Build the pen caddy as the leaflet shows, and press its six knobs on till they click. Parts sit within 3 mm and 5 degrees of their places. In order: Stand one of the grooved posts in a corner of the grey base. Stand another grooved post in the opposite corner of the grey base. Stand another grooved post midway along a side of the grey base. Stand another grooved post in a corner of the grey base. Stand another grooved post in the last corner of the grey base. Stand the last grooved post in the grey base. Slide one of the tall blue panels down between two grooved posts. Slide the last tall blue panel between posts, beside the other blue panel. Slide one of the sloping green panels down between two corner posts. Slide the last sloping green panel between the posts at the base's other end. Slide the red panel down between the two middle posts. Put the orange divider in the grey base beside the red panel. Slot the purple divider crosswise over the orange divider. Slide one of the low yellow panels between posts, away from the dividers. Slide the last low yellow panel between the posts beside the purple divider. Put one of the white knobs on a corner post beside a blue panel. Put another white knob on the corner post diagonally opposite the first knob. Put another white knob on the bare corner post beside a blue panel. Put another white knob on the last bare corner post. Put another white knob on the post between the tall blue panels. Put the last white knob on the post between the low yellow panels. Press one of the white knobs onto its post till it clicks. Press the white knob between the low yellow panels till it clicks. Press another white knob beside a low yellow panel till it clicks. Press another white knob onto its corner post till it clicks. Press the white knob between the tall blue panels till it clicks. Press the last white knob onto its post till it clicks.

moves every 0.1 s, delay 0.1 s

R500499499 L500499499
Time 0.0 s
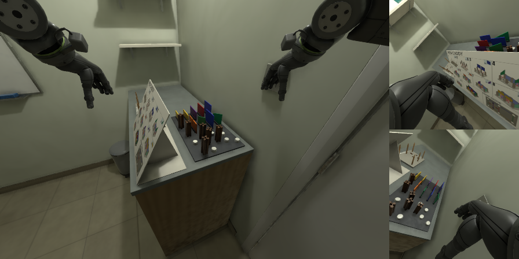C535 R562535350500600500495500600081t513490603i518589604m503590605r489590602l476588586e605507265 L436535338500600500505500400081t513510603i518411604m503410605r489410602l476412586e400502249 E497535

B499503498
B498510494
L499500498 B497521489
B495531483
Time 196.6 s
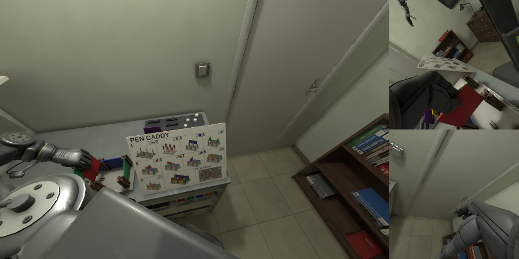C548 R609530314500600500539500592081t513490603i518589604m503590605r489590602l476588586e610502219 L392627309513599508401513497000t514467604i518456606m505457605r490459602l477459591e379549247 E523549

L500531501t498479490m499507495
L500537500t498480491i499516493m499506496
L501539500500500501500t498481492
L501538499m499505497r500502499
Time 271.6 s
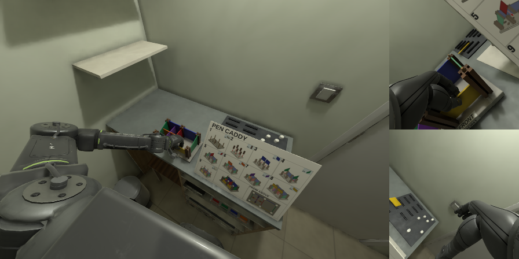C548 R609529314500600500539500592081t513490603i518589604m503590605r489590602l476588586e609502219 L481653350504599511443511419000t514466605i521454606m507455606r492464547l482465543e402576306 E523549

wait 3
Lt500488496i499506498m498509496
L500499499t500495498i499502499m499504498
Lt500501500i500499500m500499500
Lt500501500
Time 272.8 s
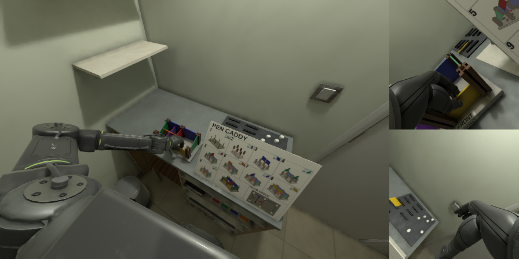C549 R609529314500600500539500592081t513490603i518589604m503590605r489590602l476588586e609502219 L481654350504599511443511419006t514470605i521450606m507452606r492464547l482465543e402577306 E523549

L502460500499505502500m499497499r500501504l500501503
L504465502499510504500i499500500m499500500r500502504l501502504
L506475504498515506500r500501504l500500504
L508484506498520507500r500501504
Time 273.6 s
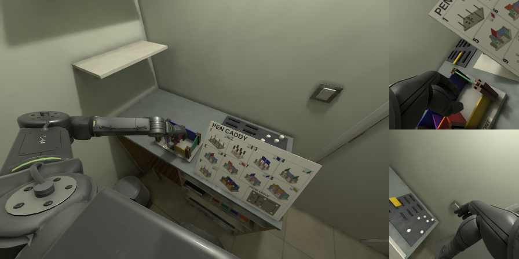C549 R609529314500600500539500592081t513490603i518589604m503590605r489590602l476588586e609502219 L484638353497600507422502437015t513474605i520447606m506447606r492466555l482467550e402568309 E523549

L510493506498523508500
L510493506498524508500e518492517
L509493506497524508500
L510493507497524508500
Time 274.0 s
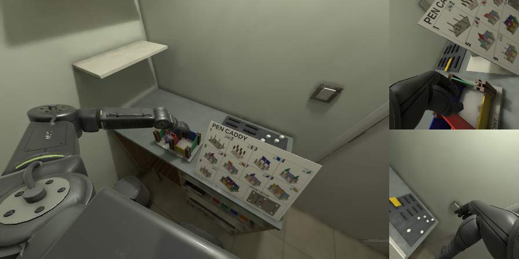C549 R609529314500600500539500592081t513490603i518589604m503590605r489590602l476588586e609502218 L487637355489599506409492459015t513474605i520447605m506447606r492466555l482467550e407567313 E523549

L509493507497523508500
L510493506498523508500
L509493506498523508500
L510493505499523508500
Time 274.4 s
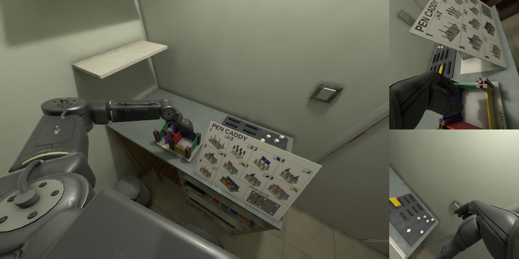C549 R609529314500600500539500592081t513490603i518589604m503590605r489590602l476588586e609502218 L490635358482598507403483485015t513474605i520447605m506447606r492466555l482467550e413565318 E523549

L510493505499523508500
L509494505500523508500
L509494506501523508500
L509494506503523507500
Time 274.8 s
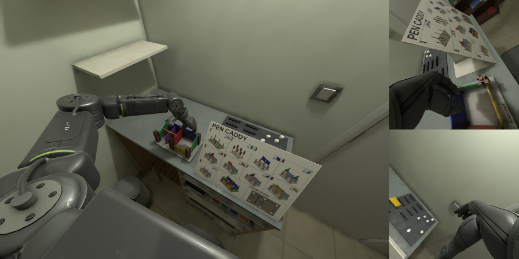C549 R609529313500600500539500592081t513490603i518589604m503590605r489590602l476588586e609502218 L493633360475596511404474511015t513474605i520447605m506447606r492466555l482467550e421565323 E523549

L509493505504523507500
L509493505505523507500
L508493505505523506500e520493509
L508494505506523506500e519494508
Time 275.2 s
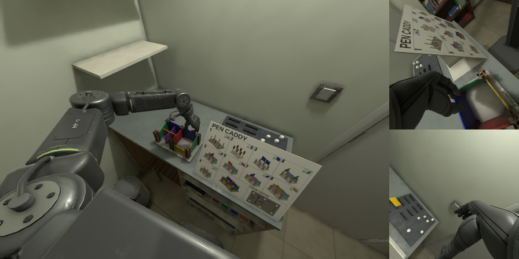C549 R609529313500600500539500592081t513490603i518589604m503590605r489590602l476588586e609502218 L496631362472593521413466534015t513474605i520447605m506447606r492466555l482467550e427564326 E523549

L508494504506523506500e518494507
L508494505507523506500
L508494505507523506500
L508494505507523505500
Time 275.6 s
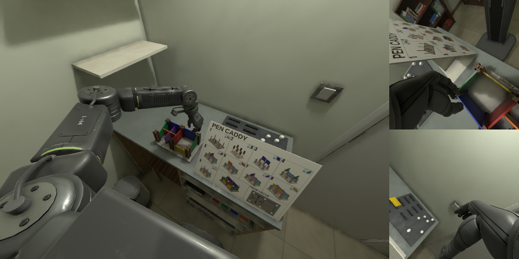C549 R609529313500600500539500592081t513490603i518589604m503590605r489590602l476588586e609502218 L499628365473590535427457553015t513474605i520447606m506447606r492466555l482467550e432562328 E523549

L508494504506523505500
L508494505506523505500
L507494505507523506500e514490504
L507494505507523506500e514486504
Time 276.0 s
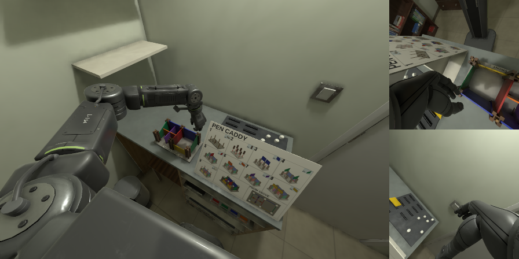C549 R609529313500600500539500592081t513490603i518589604m503590605r489590602l476588586e609502218 L502627367479585548445449567015t513474605i520447605m506447606r492466555l482467550e437561329 E523549

L507494505507523506500e515486504
L507494505506522506500
L506494505506521505500
L505495504505517504500
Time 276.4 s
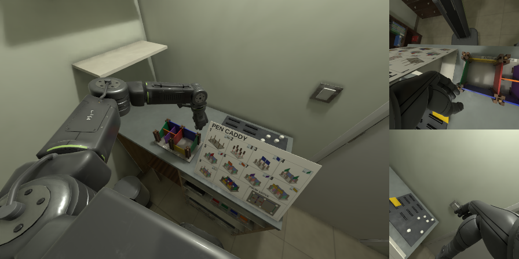C549 R609529313500600500539500592081t513490603i518589604m503590605r489590602l476588586e609502218 L504625370487580559468441574015t513474605i520447605m506447606r492466555l482467550e441557331 E523549

L503496502504513503500e508493502
hold
hold
hold
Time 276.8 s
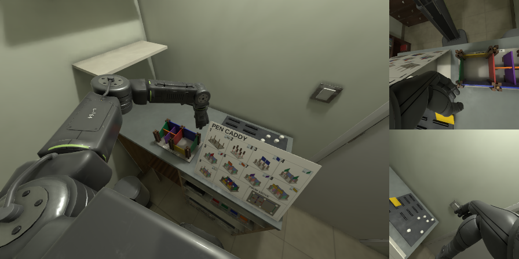C549 R609529313500600500539500592081t513490603i518589604m503590605r489590602l476588586e609502218 L506624371494577564482436575015t513474605i520447605m506447606r492466555l482467550e443555331 E523549

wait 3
L499499500
L498499500
hold
hold
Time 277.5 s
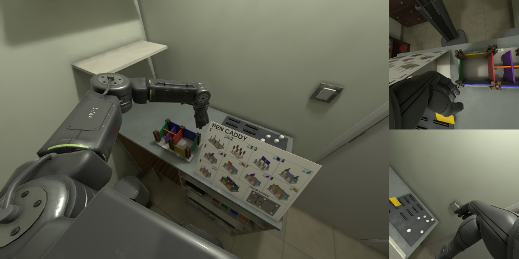C549 R609529313500600500539500592081t513490603i518589604m503590605r489590602l476588586e609502218 L506623371494577564483436575015t513474605i520447605m506447606r492466555l482467550e443555331 E523549

hold
B501501499
B505504489
B513510472
B521515456
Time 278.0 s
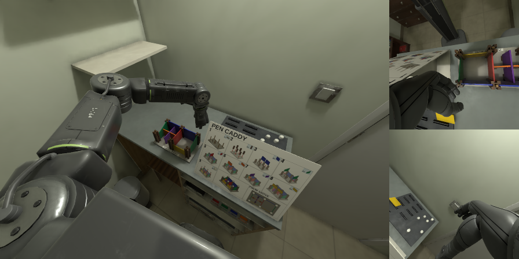C548 R609529313500600500539500592081t513490603i518589604m503590605r489590602l476588586e609502219 L506623372494576564483436575015t513474605i520447606m506447606r492466555l482467550e443555332 E523549

B525517450
L499502503 B522516455
B515511470
hold
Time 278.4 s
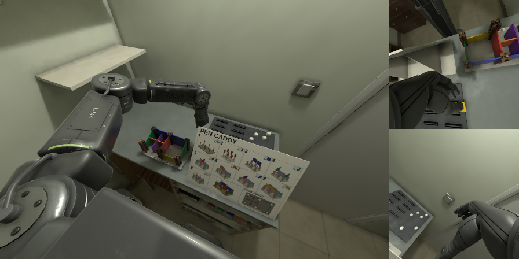C549 R609529314500600499539501592081t513490603i518589604m503590605r489590602l476588586e609502218 L506624371494577564483436575015t513474605i520447605m506447606r492466555l482467550e443555330 E523549

hold
hold
hold
hold
